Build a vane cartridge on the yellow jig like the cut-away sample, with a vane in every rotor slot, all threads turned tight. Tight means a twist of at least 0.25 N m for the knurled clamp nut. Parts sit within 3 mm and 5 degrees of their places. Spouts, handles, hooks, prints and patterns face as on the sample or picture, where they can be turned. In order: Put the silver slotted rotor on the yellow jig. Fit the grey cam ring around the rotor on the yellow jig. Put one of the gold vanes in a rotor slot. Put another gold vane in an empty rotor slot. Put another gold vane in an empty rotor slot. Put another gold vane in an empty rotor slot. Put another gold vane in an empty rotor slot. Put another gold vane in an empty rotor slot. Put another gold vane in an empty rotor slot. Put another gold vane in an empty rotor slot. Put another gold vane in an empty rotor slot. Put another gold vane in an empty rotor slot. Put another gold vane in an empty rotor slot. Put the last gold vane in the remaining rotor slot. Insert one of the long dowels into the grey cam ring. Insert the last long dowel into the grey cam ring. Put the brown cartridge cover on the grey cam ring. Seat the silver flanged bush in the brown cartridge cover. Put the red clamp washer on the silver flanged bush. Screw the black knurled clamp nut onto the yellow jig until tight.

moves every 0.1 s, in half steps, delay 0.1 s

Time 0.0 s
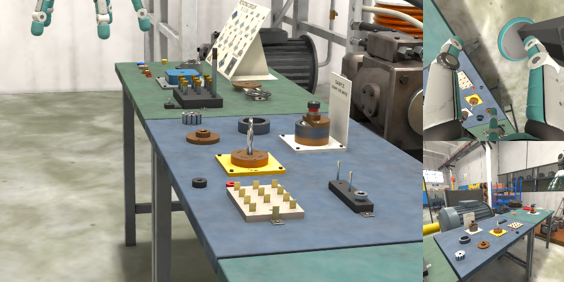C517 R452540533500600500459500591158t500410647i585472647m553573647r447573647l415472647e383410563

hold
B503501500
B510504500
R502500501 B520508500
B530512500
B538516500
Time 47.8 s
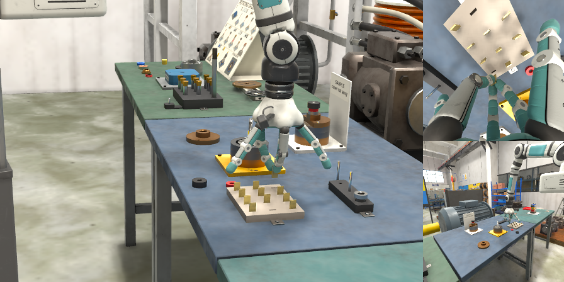C517 R537622603500600500478500597003t500492646i607466635m506507648r493507648l398467638e498465604

hold
R498496504500498500500
R497492512500494500500
R492480527500484500500
R490468544500474500500
R487456564500464500500
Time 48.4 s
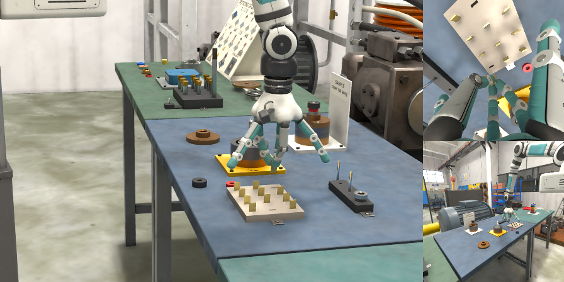C517 R537619607500600500469500595003t500492646i607466635m506507648r493507648l398467638e498463606

R485448579500456500500
R482444586500452500500
R481444590502450501500
R482446590502450501500
R483450589502450501500
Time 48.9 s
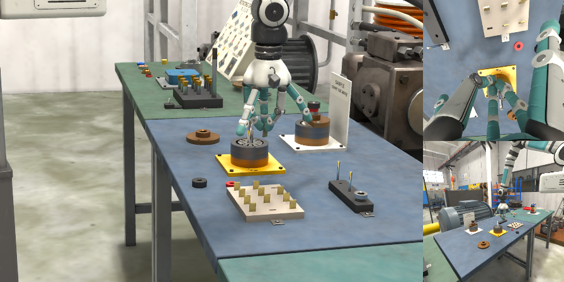C517 R533605630500600500432500573003t500492646i607466635m506507648r493507648l398467638e490451620

R483456589500450500500
R482464586500450500500
R485482574502458501500
R488504558502468501500
R493538532502482501500
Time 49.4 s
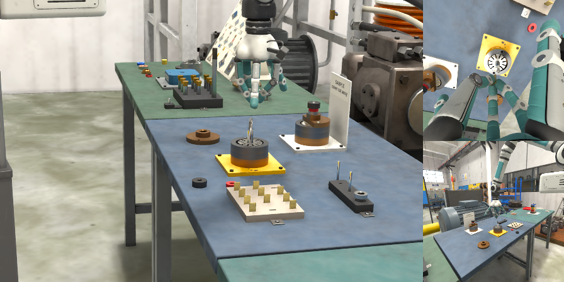C517 R528597653500600500407500537003t500492646i607466635m506507648r493507648l398467638e482445633

R499562508
R500568496
R500560496501500498500
R499540497
R498518499
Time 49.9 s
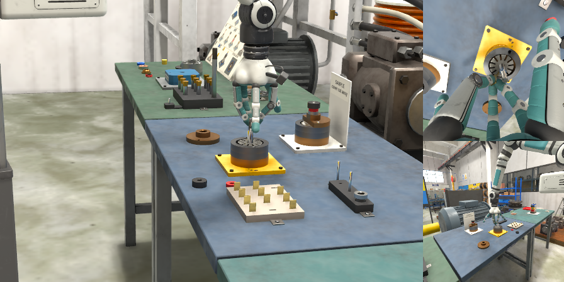C517 R528612655500600500405500532003t500492646i607466635m506507648r493507648l398467638e488456638

R499504497500500500500
hold
hold
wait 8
R499504497
R498510495
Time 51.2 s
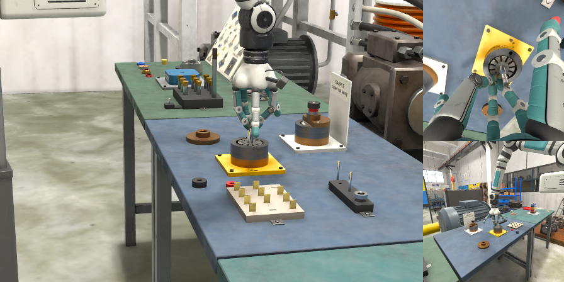C517 R528614655500600500405500532003t500492646i607466635m506507648r493507648l398467638e489458639

R500510496
R501508498
R498510499
R496514498
R499512497
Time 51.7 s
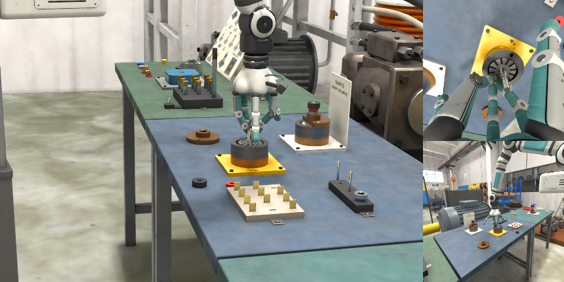C517 R528617655500600500405500532003t500491646i607466635m506507647r493507647l398467638e490461639

R499510497
R499506497
hold
hold
R499498497
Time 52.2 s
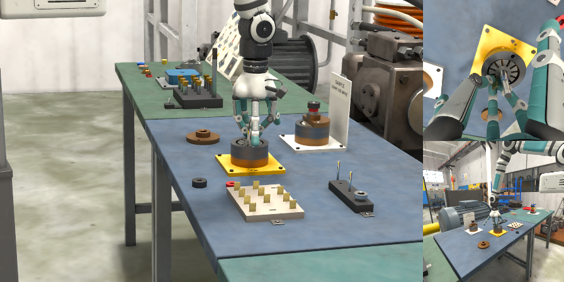C517 R528619655500600500405500532002t500492646i607466635m506507647r493507647l398467638e491463639

R499496497
R499490497
R499486497
R499488497
R498492499
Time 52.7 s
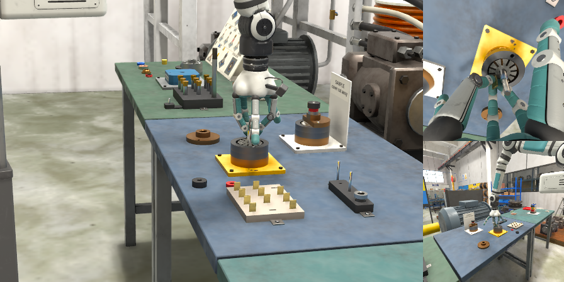C517 R528618655500600500405500532002t500492646i607466635m506507647r493507647l398467638e491461639

hold
hold
R499498497
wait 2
R499498497502502501500
R501498498503506503500
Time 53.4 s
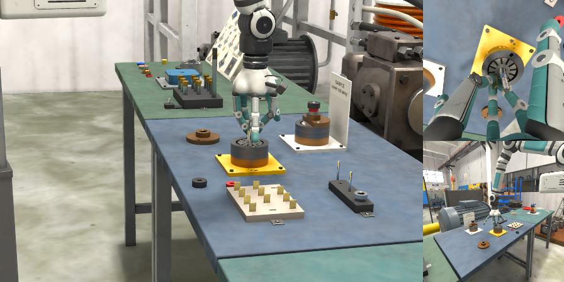C517 R528617655500600500405500532002t500492646i607466635m506507647r493507647l398467638e490460639

R500498500503512508500
R501498503503516512500
R500498500502512510500
R501496498502506505500
hold
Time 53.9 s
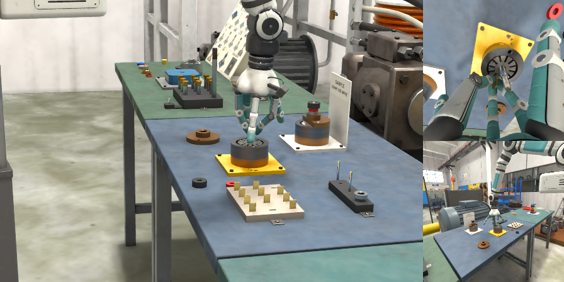C517 R528617655493600502409492542002t500492646i607466635m506507647r493507647l398467638e492462638

hold
R498498499500502500500
hold
hold
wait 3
R499504497
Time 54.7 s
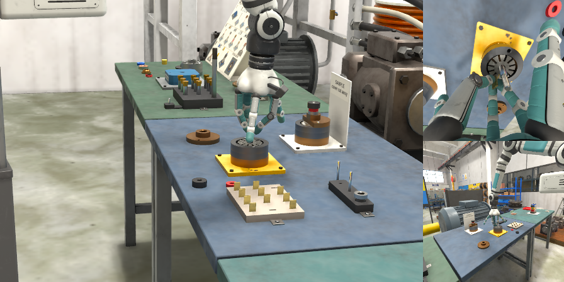C517 R528616656492600503410492543002t500492646i607466635m506507647r493507647l398467638e492462637

R499510497
R499512497
R499510497
hold
R499500497
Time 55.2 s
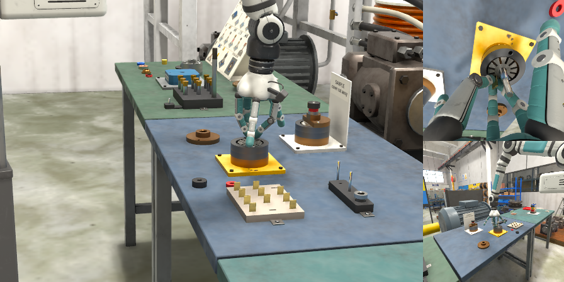C517 R528619656492600503410492543002t500492646i607466635m506507647r493507647l398467638e493464638

R499500497
R499502497
hold
hold
hold
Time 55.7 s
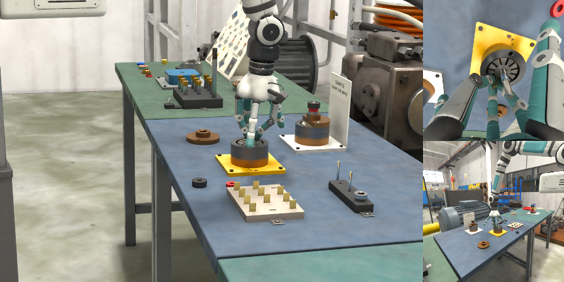C517 R528620655492600503410492543002t500492646i607466635m506507647r493507647l398467638e493465638

Rt500501500m498498499r502499499
Rt500501500m500499500r500499500
Rt500499500m500501500r500501500
Rm500501500r500501500
Rt500499499m500501499r499501499
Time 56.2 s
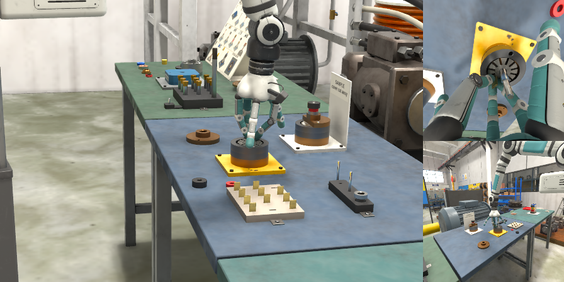C517 R528620655492600503410492543004t500490647i607466635m507507648r493507648l398467638e493465638

Rt500499500m501501500r499501500
Rt500495500m503504500r497504500l499500500
Rt500494500i503499497m503506500r497505500l494498496
Ri504498496m502505499r498505499l492498494
Rt500497500i505498495l493498494
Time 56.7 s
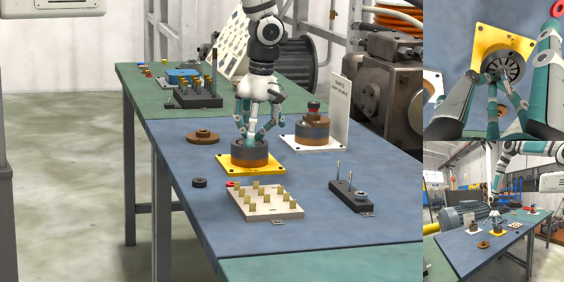C517 R528620655492600503410492543014t500486646i608465634m509512647r490511647l394465635e493465638

Rt500498501r500502500l495499495
Rt500498501l497499497
Rt500498501r501500500l498499498
Ri501500499
Rt500498501
Rl499500500
R498494499
R498490499
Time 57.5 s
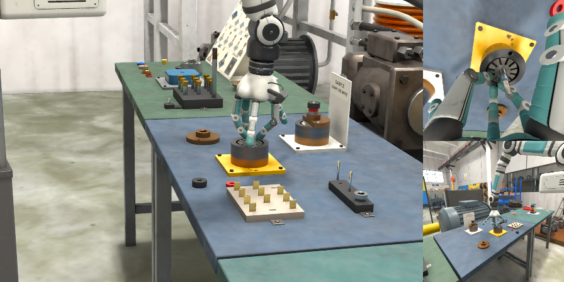C517 R528620655492600503410492543017t500484646i613464629m510514646r490513646l387463629e493465638

R499476497
R499456497t500501500
R499436497l498499498
R499422497
R497426486500504500500
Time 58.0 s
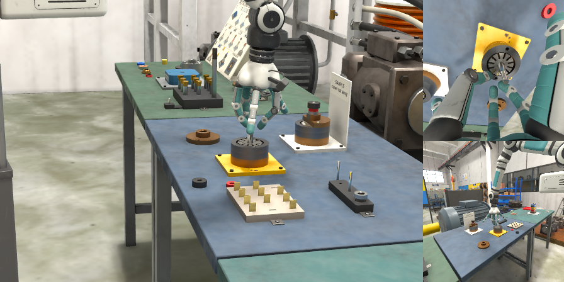C517 R528611656492600503410492543018t500483647i613464629m510514646r490513646l389464631e490457636

R497444466500514500500l500500499
R498468440498528499500
R499492417499538497500
R497510403497544497500
R496520398497546497500l500500501
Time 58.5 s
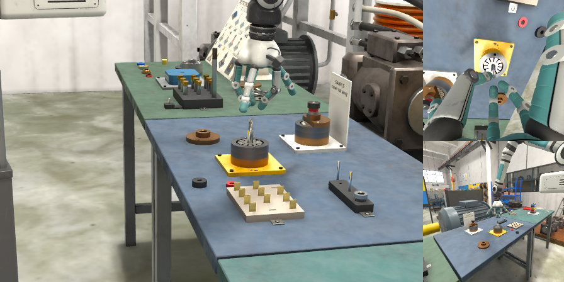C517 R528599644494600504420493559017t500483647i613464629m510514646r490513646l388464629e485446628

R497528401497546497500
R496538404497546497500l500500501
R497544407495544496500
R495550411494542498500
R496558420496538498500l499500499
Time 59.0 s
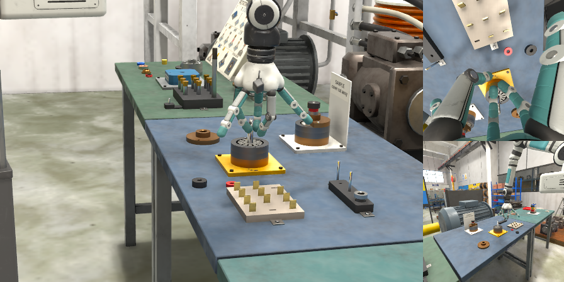C517 R528608617499600503452497588017t500483647i613464629m510514646r490513646l388463630e491450613

R498568429496532498500
R497570446496524498500
R498566471498514499500l498499498
R498548490
R499526497
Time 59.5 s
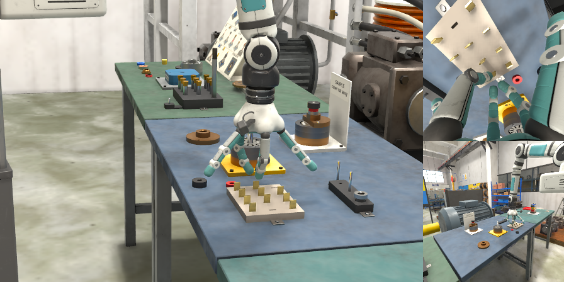C517 R527626601499600501477499597017t500483647i613464629m510514646r490513646l389464631e499465602

R498510499l499500499
hold
hold
hold
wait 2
R497498501l498499498
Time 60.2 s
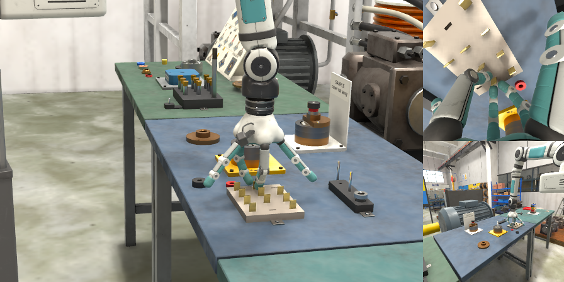C517 R527630600500600500477500597017t500483647i613464629m510514646r490513646l389464631e500469602

hold
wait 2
Rt500505499m498497500r502497500
Rt500506499m497496500r503496500
Rt500506500m497496500
Rt500505500m497496500r503496500
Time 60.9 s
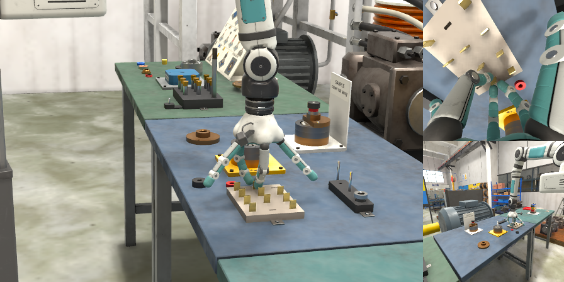C517 R527630601500600500477500597012t500487646i613464629m509512647r492512647l387463629e500469602

Rt500505500m497496500r503496500
Rt500505500m496495500r503496500
Rt500500499m495494501r504495501
Rt500503497i499500501m497497497r503497497l501500501
R499498502t500504497i497501503r503497496l503501503
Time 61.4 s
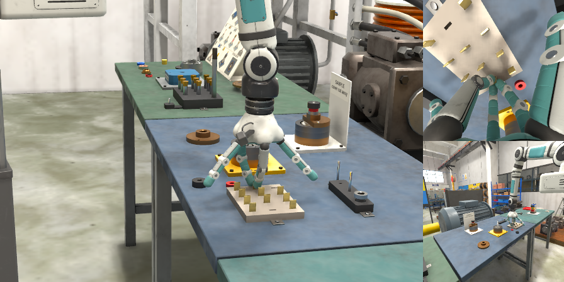C517 R527629601500600500477500597004t500492648i613464629m507508649r493508649l387463629e500469602

R500496500i496501504l505502504
R498488499i494502505l505502504
R496476498t500503499i494502505l503501503
R498468499t500502499i494502504l506502504
R498468499i495501504
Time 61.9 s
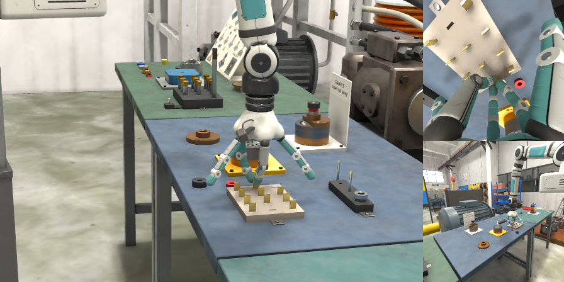C517 R527627601500600500477500597003t500493646i607465634m507509647r493508647l392465634e499466602

R498474499
R498484499
R498492499l501500501
hold
hold
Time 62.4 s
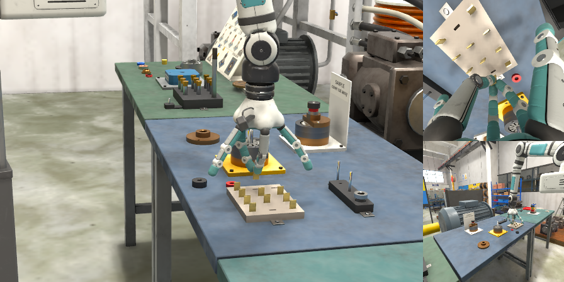C517 R527622601500600500477500597003t500492646i602467638m507508647r493508647l398467637e497462602

hold
R498496504
R499492513498498499500
R501480529498492499500
R502466546500486500500
R502454566500482500500
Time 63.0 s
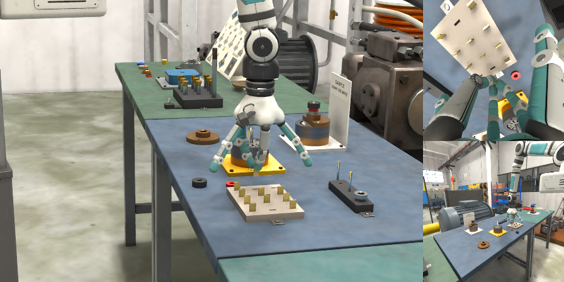C517 R528620604500600500475500597003t500492646i602467638m507508647r493508647l399467638e496460605

R502448580500478500500
R504444587502476501500
R503444589502474501500
R505446589500474500500
R507450590500474500500
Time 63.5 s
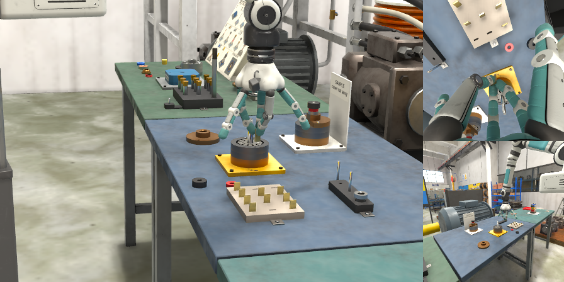C517 R529606625500600500455500589003t500492646i602467638m507508647r493508647l399467638e489449619

R507456590502474501500
R505462589502476501500
R504482576502480501500
R502506555502484501500
R501538529503490499500
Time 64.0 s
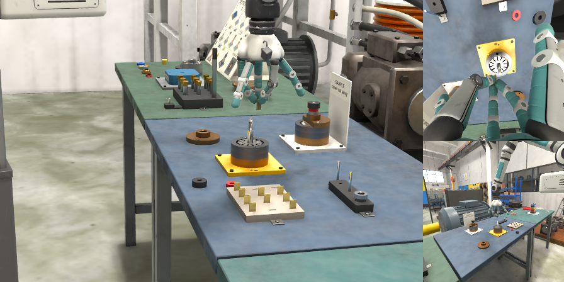C517 R530596649500600499436500577003t500492646i602467638m507508647r493508647l399467638e483445632

R500562509
R501568498
R499560497500500500500
R497538497
R497518497
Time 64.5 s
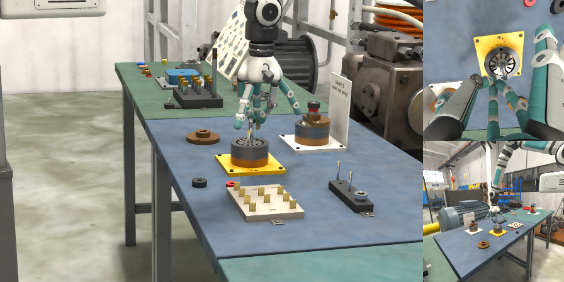C517 R531611654500600500432500574003t500492646i602467638m507508647r493508647l399467638e489456637

R499506497
hold
hold
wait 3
R500498496
hold
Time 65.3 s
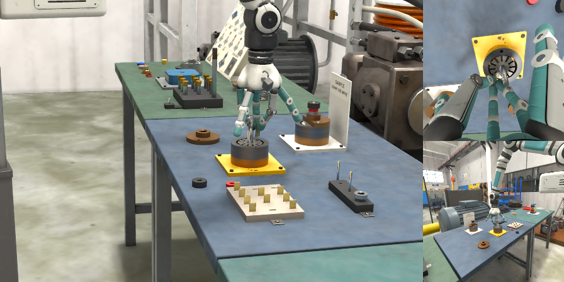C517 R531614654500600500432500574003t500492646i602467638m507508647r493508647l399467638e490459637

hold
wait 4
R496504498
R496512498
R499514497
R499510497
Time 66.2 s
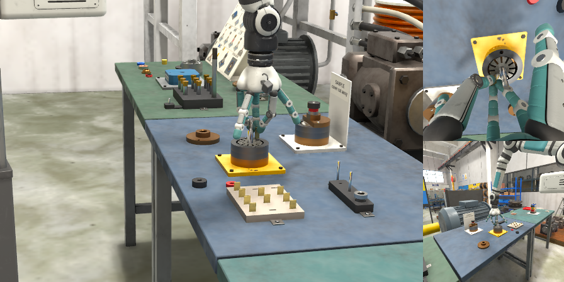C517 R531615653500600500432500574003t500492646i602467638m507508647r493508647l399467638e491460637

R499510497
R499512497
R499512497
R499510497
hold
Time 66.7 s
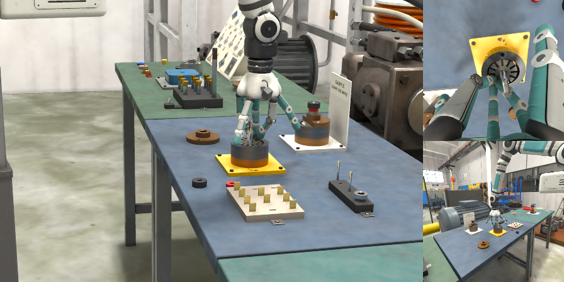C517 R531619653500600500432500574003t500492646i602467638m507508647r493508647l399467638e492463638

hold
hold
Rt500502499m499498499r502498499
R498496499t500501500m500499500r501500500
Rt500499500m500501500r500501500
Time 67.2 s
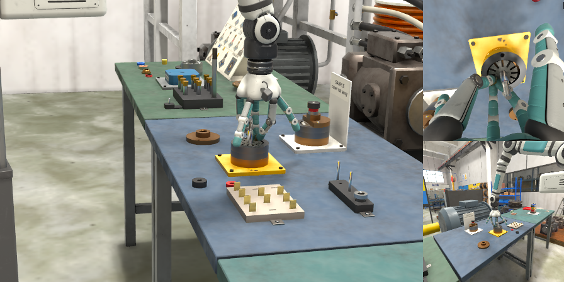C517 R531619653500600500432500574004t500492646i602467638m507509647r493509647l399467638e492463638

Rt500499500m500501500r499501500
R499494497t500498499m500501499
R499486497t500498500m501501500r499501500
R499466497t500495500i501500499m503504500r497504500l499500500
R499444497t500494500i506498496r498504499l494498496
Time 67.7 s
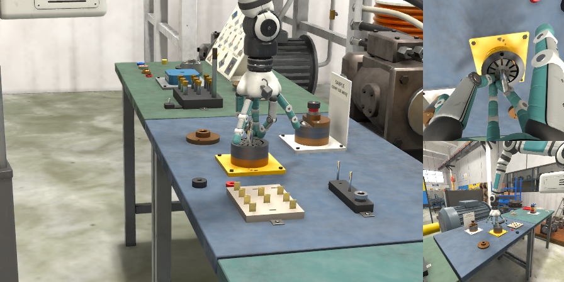C517 R530617653500600500432500574008t500490646i602467638m508510647r492510648l399467638e492462637

R499428497t500495500i508498494m502503499l492498494
R498424495500502500500i508498493l492498493
R494438473500506500500i505498495l494498495
R487460449500512500500i503499497
R481484424500520500500i502499498m499500500l498499498
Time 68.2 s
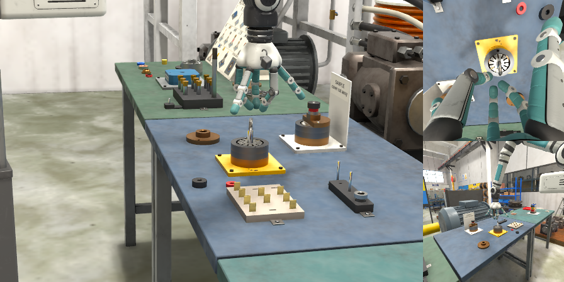C517 R530600649501600500435500576017t500484646i608465633m510513646r490514647l389464631e485448634

R477502407500524500500
R475516402500526500500i504499496
R475524402500526500500l499500499
R474532404499526502500i504499496
R475538406499524502500i502499498
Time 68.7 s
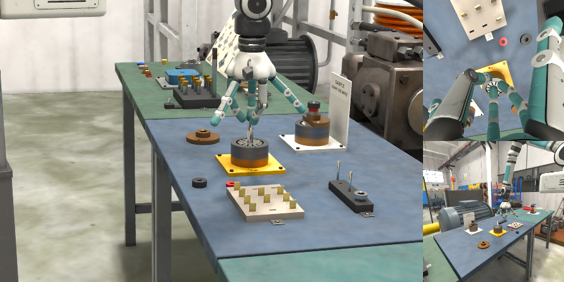C517 R524603625500600500454500589017t500484646i609465633m509513646r490514647l388463629e486445620

R476546411500524500500
R478552414498522499500
R481562424498520499500i504499496
R483570438500516500500
R489568460500510500500
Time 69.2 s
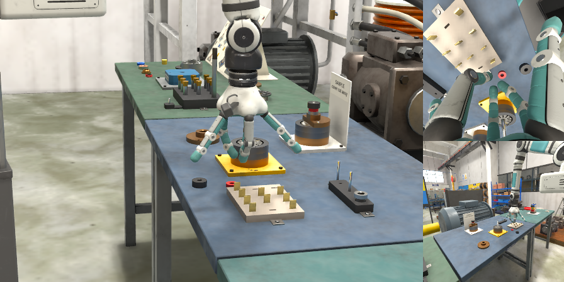C517 R518618602500600500474500596017t500484646i609465633m509513646r490514647l387463629e494455604

R495558481498506499500
R496538494
R496518498
hold
hold
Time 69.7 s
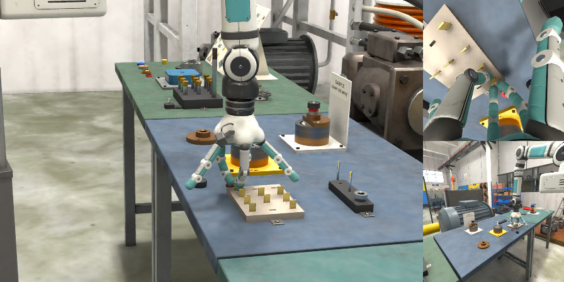C517 R517630598500600500478500597017t500484646i609465633m509513646r490514647l387464629e499467600

hold
hold
hold
R499500502
hold
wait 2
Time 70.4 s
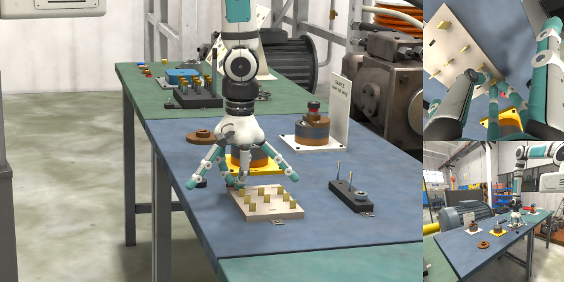C517 R517630598500600500478500597017t500484646i609465633m509513646r490514647l387464629e499467600

Rt500503500m498497500r502497500
Rt500505500m498496500r503496500
Rt500505500m497496500r503496500
Rt500505500m497496500r503495500
Rt500505500m497496500r503495500
Rt500505500m497496500r504495500
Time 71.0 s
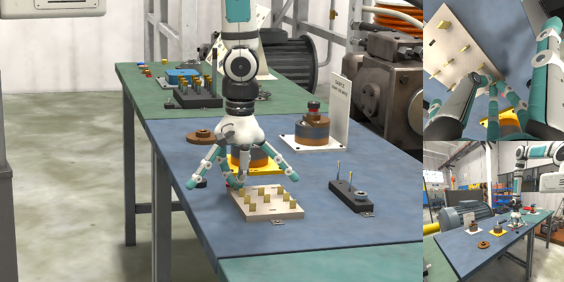C517 R517630598500600500478500597006t500490647i609465633m507509647r493509647l387464629e499467600

Rt500502500m495494502r505494501
Rt500503498m497497498r503497497l501500501
Rt500504497i501500499m497497495r504496495l505501504
Ri499500500l506502505
R498496499i499500501l506502505
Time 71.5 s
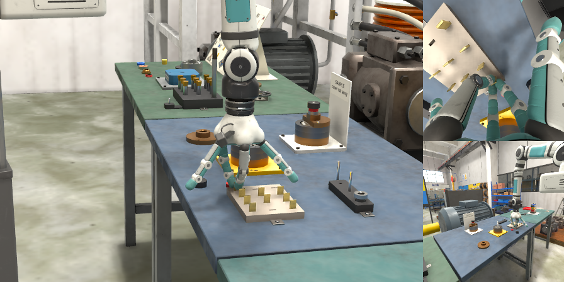C517 R517630598500600500478500597003t500492647i608465634m506508648r493508648l390464631e499467600

R498494499t500503498l505502504
R498486499r503496498l504501504
R497476501i501500499l504501503
R497470501
R498468499l501500500
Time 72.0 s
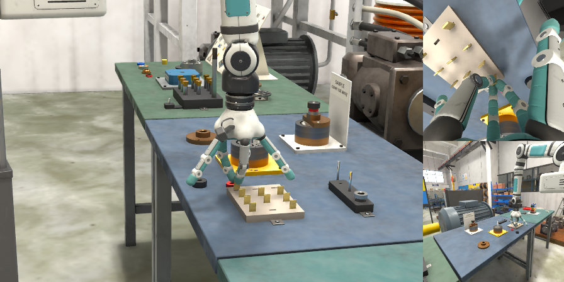C517 R517626599500600500478500597003t500492646i607465635m507508647r493508648l397466637e498464600

R498474499i498501501l501500500
R498484499
R498494499i496501503
hold
hold
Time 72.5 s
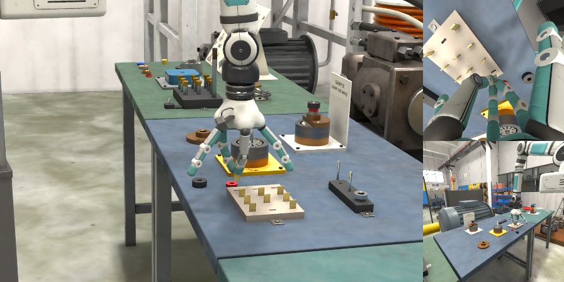C517 R517622598500600500478500597003t500492646i604466637m507508647r493508648l399467638e496459600

hold
R498494504
R502490512
R507480529
R512468547
R517454566
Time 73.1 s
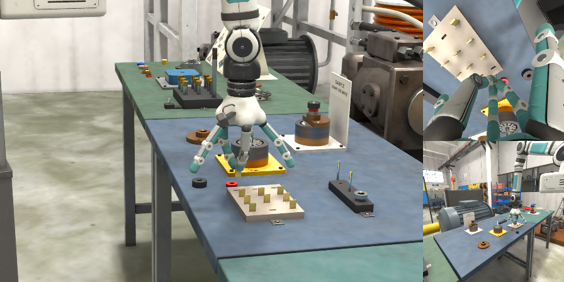C517 R518620601500600500478500597003t500492646i602467638m507508647r493508648l399467638e495458603

R520446579
R522444584
R523446587
R524448589
R524450589502502501500
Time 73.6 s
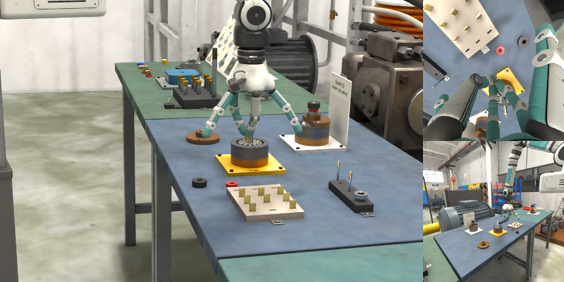C517 R524606623500600499478501597003t500492646i602467638m507508647r493508648l399467638e489448618

R524454589
R523462587
R520482574
R516506557
R511536531
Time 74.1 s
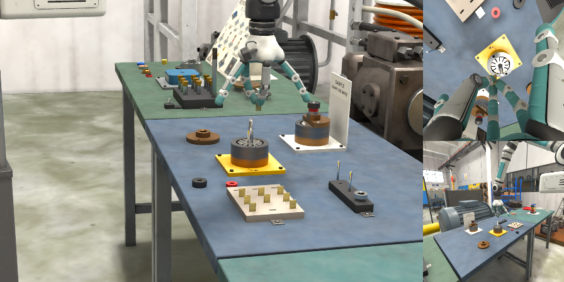C517 R531596647500600499478500598003t500492646i602467638m507508647r493508648l399467638e483445630

R503560508
R499568497
R499562497501500498500
R499540497
R498518499
